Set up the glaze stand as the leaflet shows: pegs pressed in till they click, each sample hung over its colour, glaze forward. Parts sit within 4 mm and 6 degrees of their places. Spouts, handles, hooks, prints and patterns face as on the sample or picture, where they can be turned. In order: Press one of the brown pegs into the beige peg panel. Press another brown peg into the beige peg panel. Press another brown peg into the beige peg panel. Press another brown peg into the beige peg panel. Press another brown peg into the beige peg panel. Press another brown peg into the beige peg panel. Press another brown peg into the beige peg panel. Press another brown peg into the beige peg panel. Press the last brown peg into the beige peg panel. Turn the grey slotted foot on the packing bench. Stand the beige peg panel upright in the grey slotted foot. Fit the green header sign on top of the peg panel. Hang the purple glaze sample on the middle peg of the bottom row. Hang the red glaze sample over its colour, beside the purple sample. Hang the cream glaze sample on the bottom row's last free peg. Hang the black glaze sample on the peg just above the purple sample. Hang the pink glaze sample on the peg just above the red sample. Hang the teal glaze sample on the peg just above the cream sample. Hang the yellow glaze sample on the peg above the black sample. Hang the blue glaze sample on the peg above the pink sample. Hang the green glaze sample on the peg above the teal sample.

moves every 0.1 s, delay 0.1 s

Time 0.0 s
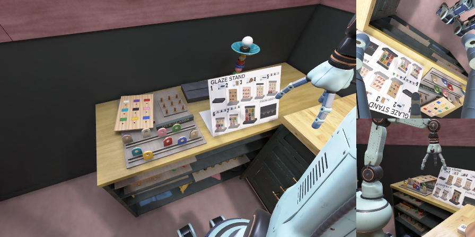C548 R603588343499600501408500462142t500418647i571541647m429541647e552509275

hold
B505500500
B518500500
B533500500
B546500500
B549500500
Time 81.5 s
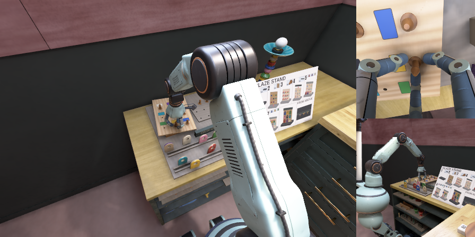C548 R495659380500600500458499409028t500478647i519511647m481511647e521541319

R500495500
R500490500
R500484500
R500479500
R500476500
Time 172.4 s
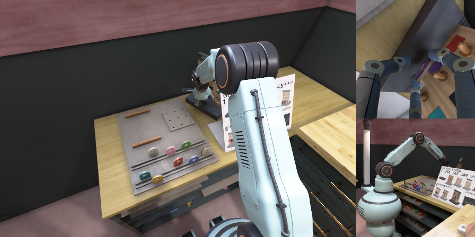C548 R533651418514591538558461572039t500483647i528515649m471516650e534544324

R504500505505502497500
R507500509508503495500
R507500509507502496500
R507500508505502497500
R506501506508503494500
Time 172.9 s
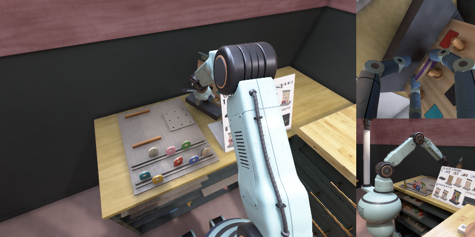C548 R535651421520587545558453566039t500483647i528515649m471516650e534544325

R504503504513504490500
R501505502516505489500
R501504503517505489500
R502505506520506486500
R503506508523507484500
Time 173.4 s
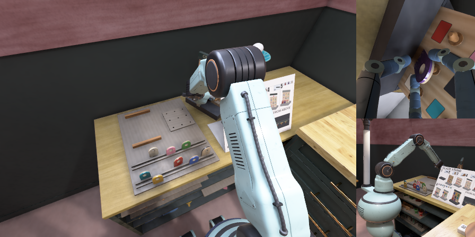C548 R538652424537571560553431549039t500483647i528515649m471515650e529547326

R502505508520507486500
R503504507514506489500
R504503505509504493500
R503501503505502496500
R501499500496501503500
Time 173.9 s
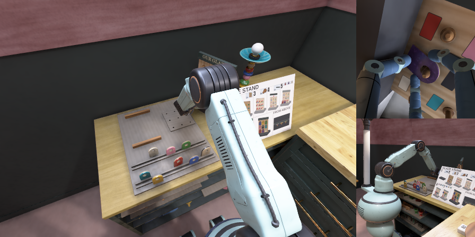C548 R540654428557540572539410520037t500483647i527515649m472515649e521561331

R500496499486501512500
R500494499482501517500
R499495499483500516500
R499497500489499511500
R499500501
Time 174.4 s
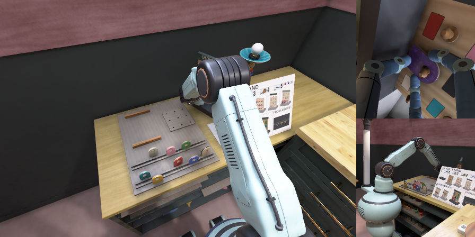C548 R540653427548564560555425537037t500483647i527515649m472515649e526553329

hold
hold
hold
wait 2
R500501499
hold
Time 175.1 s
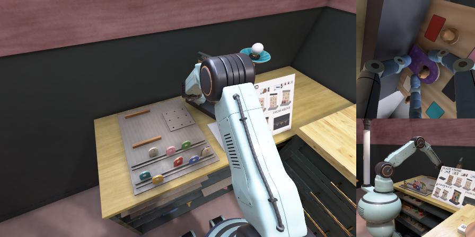C548 R540653427544568558558429540037t500483647i527515649m473515649e527552328

hold
hold
hold
R501499500496500497500
R501498500493501495500
R500499500493501495500
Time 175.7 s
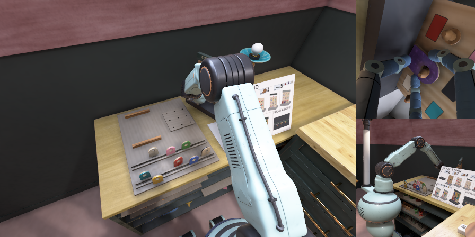C548 R540653427546569555556429542037t500483647i527515649m473515649e527552329

R499500500495500497500
R500500499498500498500
R500500500
hold
hold
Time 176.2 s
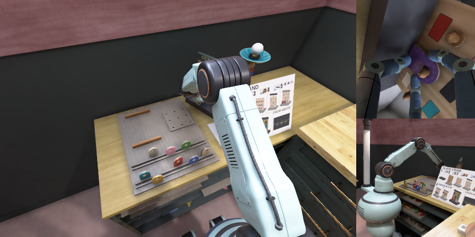C548 R540653427550570551553429546037t500483647i527515649m473515649e526554329

Ri506503500m494504500
Ri507504500
Rm493504500
Ri505503499m496502499
Ri502502499m499500499
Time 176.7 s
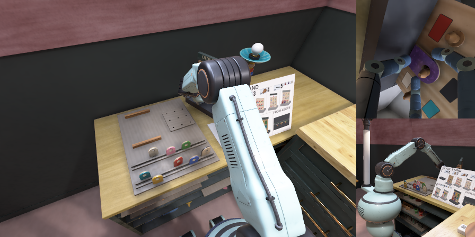C548 R540653427550570551553429546046t500483647i533518649m466519649e526554329

Ri500501499m500500499
Ri499500499m500500499
hold
Ri500500499m500501499
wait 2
R498498498m500500499
R496496495
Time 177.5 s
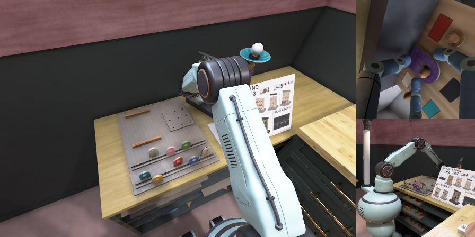C548 R540653426550570551553429546047t500483647i534519647m466520647e526554329

R493495492
R490494490
R487494486
R484494482499499500500
R481492475497497500500
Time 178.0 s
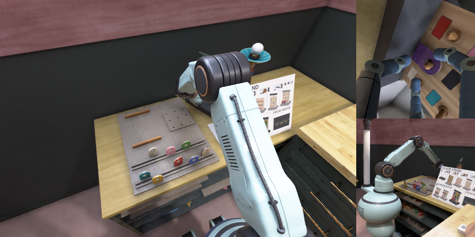C548 R535650420550570551553429546047t500483647i534519647m466520647e524550326

R481490468493493500500
R481485458489488501500
R483483450486484501500
R483483445485481500500
R482485442485479500500
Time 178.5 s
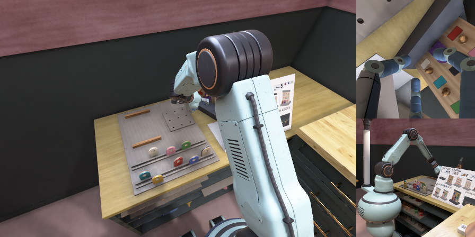C548 R524643399539579548541438567047t500483647i534519647m466520647e523535314

R481488442486478500500
R480490442487478500500
R479494444488478499500
R478497444489478498500
R480501445489478499500
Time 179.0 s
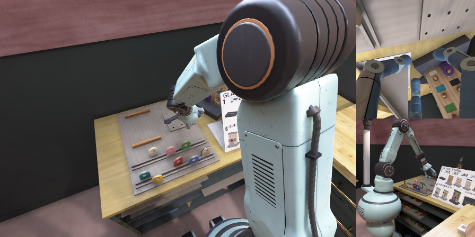C548 R513638368522588542507456590047t500483647i534519647m466520647e527519293

R483504446489477500500
R486506447490477501500
R488508448490477502500
R489510448491476502500
R491511451492477503500
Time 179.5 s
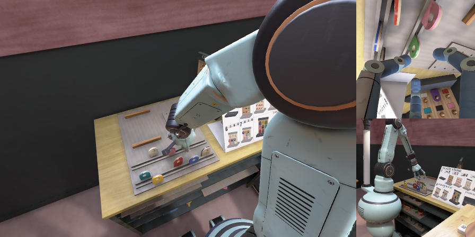C548 R505641338505595532467471590047t500483647i534519647m466520647e531511279

R494513458494480503500
R496515470496485503500
R498515485
R499513496
R499509499499499500500
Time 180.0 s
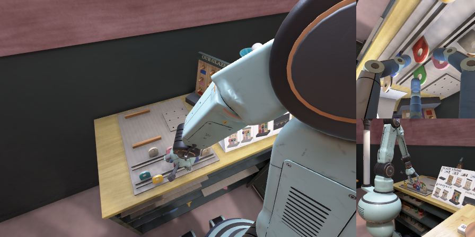C548 R502647322494597525446476581047t500483647i534519647m466520647e533510275

hold
hold
hold
R500508502
R500516503500501500500
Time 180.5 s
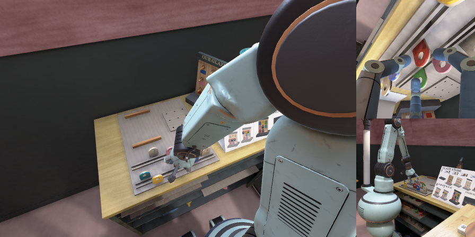C548 R502649322494597525445476580047t500483647i534519647m466520647e531511277

R500517503
R500515502
R500512501
R499510501
R499507502
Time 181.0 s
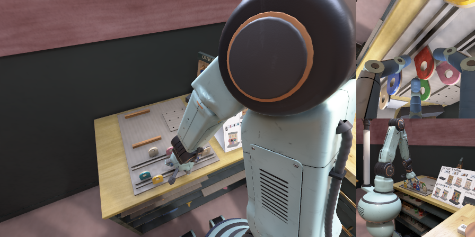C548 R502658323494597525446476581047t500483647i534519647m466520647e526515285

R500504501
hold
hold
R500500500
hold
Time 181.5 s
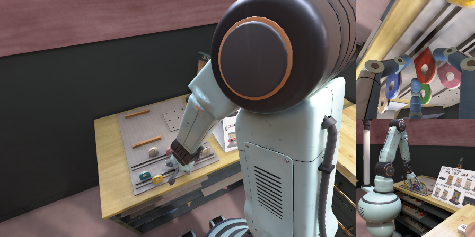C548 R502659324494597525446476581047t500483647i534519647m466520647e524516287

hold
Ri494497500m506497500
Ri496498502m504498502
Ri496498502m504498502
Ri496497501m504497501
Ri494496500m506496500
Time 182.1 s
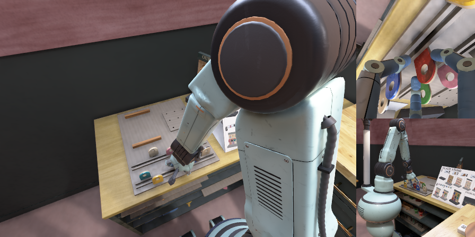C548 R502659324494597525446476581042t500483647i530518648m470518648e524516287

Ri493496499m506496499
Ri493497499m507497499
Ri493498499m508498499
hold
hold
R500497500
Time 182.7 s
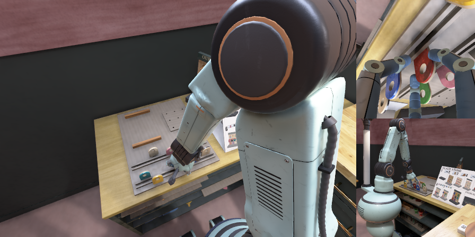C548 R502659324494597525446476581038t500483647i528515649m472514649e524516287

R500493500
R500488500
R500485500
R500486500
R500489501
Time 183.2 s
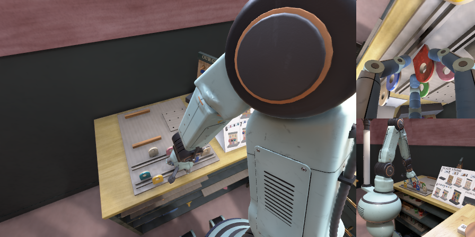C548 R502654324494597525446476581037t500483647i529514649m472514649e527514283

R500487501
R500481503501501499500
R499472511502505498500
R498466522503511497500
R497470538504517496500
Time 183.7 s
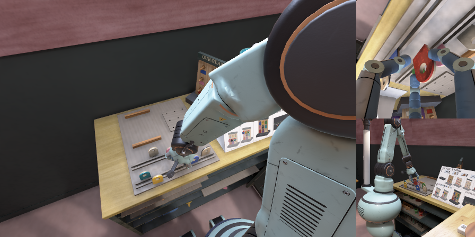C548 R502644326496596526448475582037t500483647i529514649m473514649e533510275

R498481552506521495500
R500491560506522495500
R502497563507522496500
R503502564508522497500
R503505563509521497500
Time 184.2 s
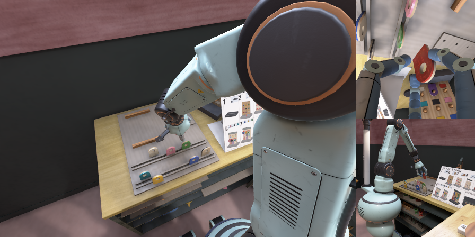C548 R502635353514593533479471593037t500483647i529514649m473514649e528514284

R504508562510520497500
R505510563512520497500
R507512562513520498500
R509514562514520498500
R511516560515519498500
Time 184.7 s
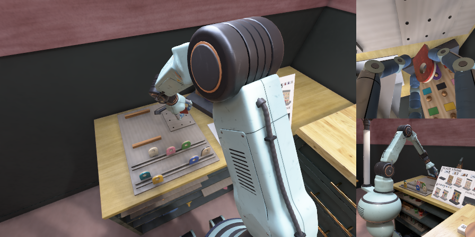C548 R505639387533586539513455588037t500483647i529514649m473514649e518530305

R513517557516519498500
R516517553517519498500
R518518550517518498500
R519517543515514498500
R520515535513511499500
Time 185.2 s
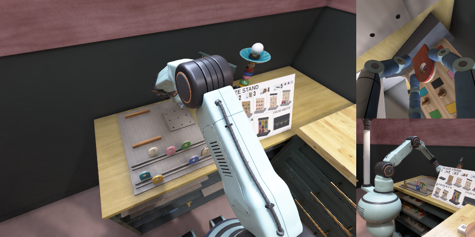C548 R513647417551573545540434563037t500483647i529514649m473514649e513553324

R519512526508506499500
R515509518
R508504510
R503501503501499500500
hold
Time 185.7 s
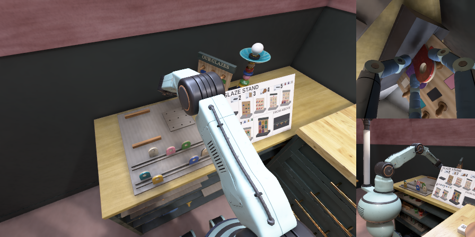C548 R521652430557567547545427551037t500483647i529514649m473514649e514567331

hold
hold
hold
R499500500
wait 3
R506500504501499499500
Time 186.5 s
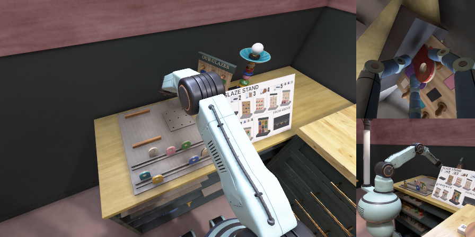C548 R521652430557567548545426551037t500483647i529514649m473514649e514566331

R512499508
R512499509
R510498508
R508498508
R506499507502499498500
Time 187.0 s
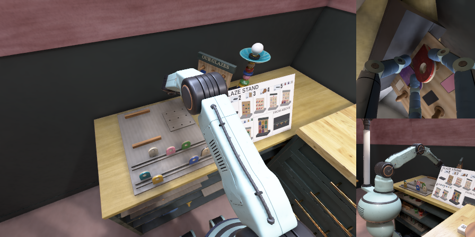C548 R525652433557566549544425550037t500483647i529514649m473514649e517567332

R506503506508497491500
R506506505514496484500
R503505504514497486500
R501504504511498490500
R501502503507498493500
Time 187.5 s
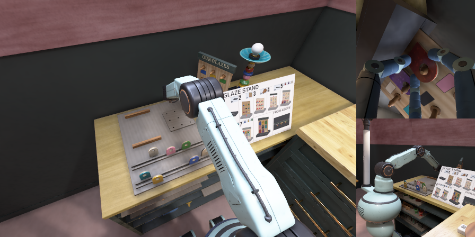C548 R529652437564547560528412539037t500483647i529514649m473514649e515573334

R501501501
R500498499493500506500
R500495497484500515500
R500494497482500518500
R500496499484500515500
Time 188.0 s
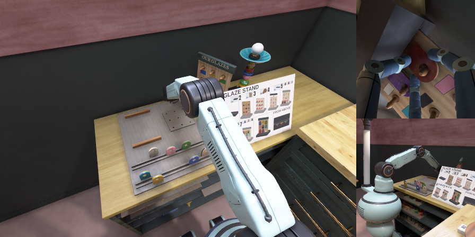C548 R529652437561553559531416544037t500483647i529514649m473514649e516570333

R499499500491500509500
hold
R500501500499500501500
R500500500
hold
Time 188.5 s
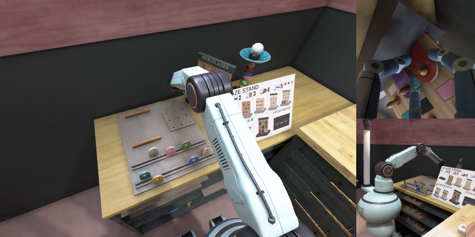C548 R528652436552569550542428555037t500483647i529514649m473514649e520567333

hold
Ri506504500m494504500
hold
Ri506504500m494503500
Ri504503499m494503499
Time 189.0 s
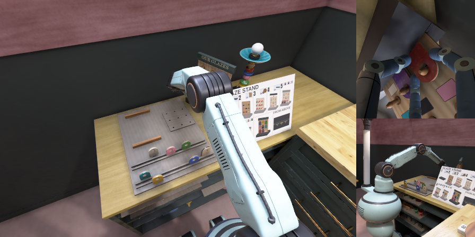C548 R528652436552569549542429556042t500483647i532516649m469516649e520567333

Ri501501499m497502499
Ri499500500m499501500
hold
hold
hold
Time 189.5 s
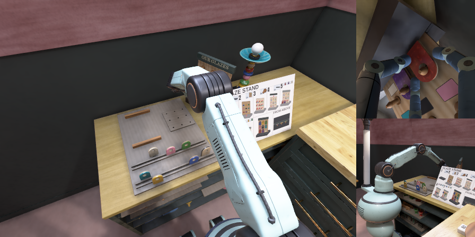C548 R528652436552569550542429556047t500483647i534518649m466518648e520567333

hold
R499498498
R497496495
R494495492
R491494489m499500499
R487494485
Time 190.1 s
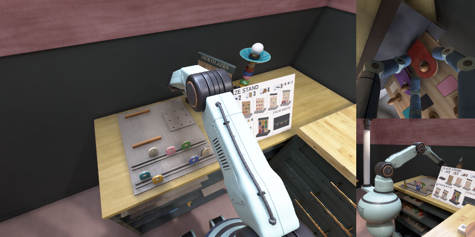C548 R527651434552569550542428556046t500483647i534518649m467518649e519564332

R482494481i500501499
R476493479500496500500i500501498m500501499
R469491477500491500500i501502498
R460489472499485500500i501501499
R454490467498481500500
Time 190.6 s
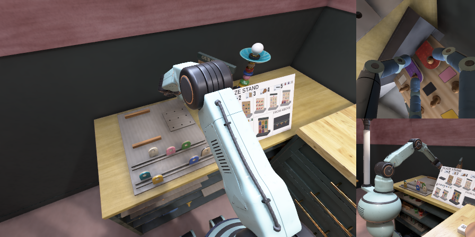C548 R515647424549569553538428558047t500483647i534519647m466519647e515555325

R452491460498479501500
R456493456497479502500
R459494452496479502500
R464496450495480502500
R468498446494480502500
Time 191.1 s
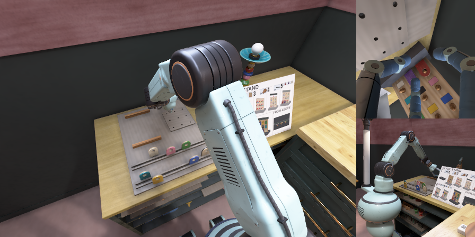C548 R491642402525572565515431571048t500483647i534519647m466519647e511537310

R472499444493480502500
R477500442493481502500
R481502441492482502500
R486504439492483501500
R490504438492483501500
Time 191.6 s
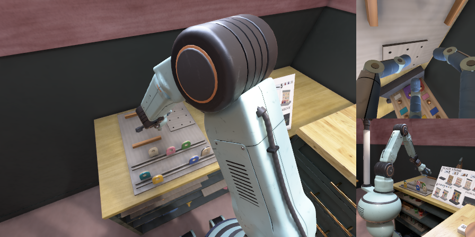C548 R476642371499579561489439579048t500483647i534519647m466519647e514524295

R494505438491483501500
R498506440491484501500
R501509449492487500500
R502511462493491500500
R501513482496495500500
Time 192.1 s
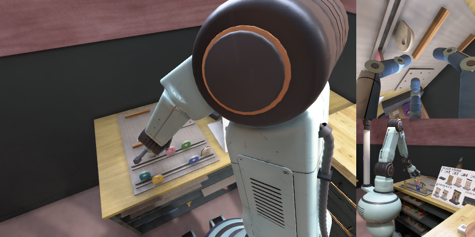C548 R473645339482587546466450580048t500483647i534519647m466519647e519516283

R499513496
hold
R500503501
hold
R500500500
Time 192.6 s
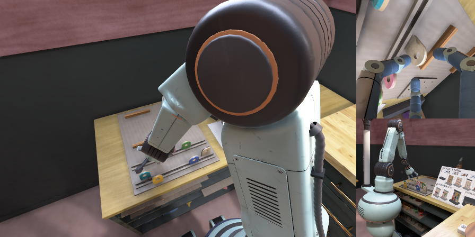C548 R473650334480588543463453580048t500483647i534519647m466519647e517517284

hold
hold
R499508501
R499515502
R499517503
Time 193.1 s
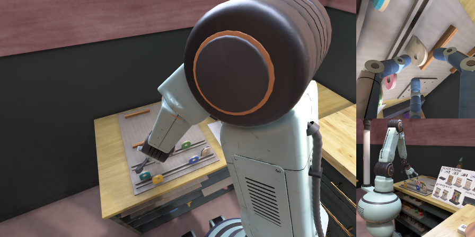C548 R473651334480588543463453580048t500483647i534519647m466519647e516518286

R499515503
R499513502
R499510501
R500506501
R500504501
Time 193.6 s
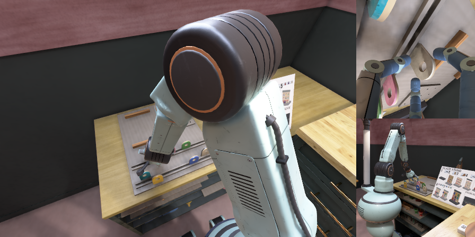C548 R472659335480588543463453580048t500483647i534519647m466519647e511523291

R500502501
hold
hold
Ri493497500m507497500
Ri496498502m504498502
Ri496498501m504498501
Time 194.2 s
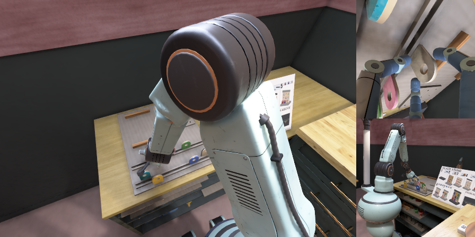C548 R472660336480588543463453580046t500483647i533519647m467519647e510524291

Ri495497501m505497501
Ri493496500m506496500
Rm507496500
Ri492497499m508496499
Rm507497499
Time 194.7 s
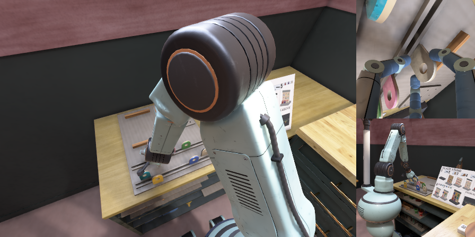C548 R472659336480588543463453580039t500483647i529516649m471516649e511524291

Rm507498499
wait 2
R500498500
R500494500
R500488500
R500484500
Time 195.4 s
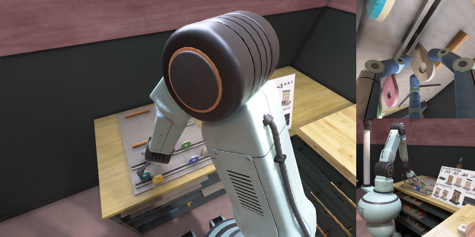C548 R472658336480588543463453580038t500483647i529515649m471514650e511523290

R500484500
R500485501
R500482502500501500500
R502479506500503500500
R511485523503509499500
